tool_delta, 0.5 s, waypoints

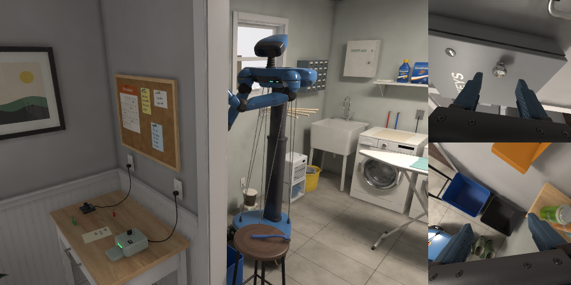R -177 625 1994, -23 93 -29, -97 -21 10, 94. L -108 126 1792, -37 0 -93, 0 100 0, 58. Camera 1770, 0 30 95, 100 0 0

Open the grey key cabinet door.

R500500500 L500500554
